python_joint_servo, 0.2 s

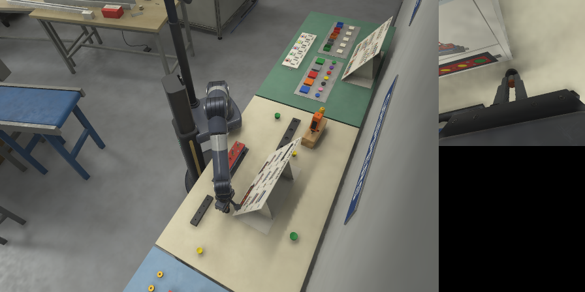R joints 111 63 61 0 56 -58, -145 -535 39, 0 0 -100, -80 -60 0, 14. Torso joints 577. Base. Camera -300 -1101 1356, 17 57 -81, 92 -39 -9
arm.servo_j([1.937, 1.095, 1.066, 0.004, 0.981, -1.018])
arm.gripper.move(0.014)
torso.move(0.577)
base.move(0.000, 0.000, 0.000)

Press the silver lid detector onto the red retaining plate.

arm.servo_j([1.936, 1.032, 1.095, 0.004, 1.016, -0.965])
arm.gripper.move(0.000)
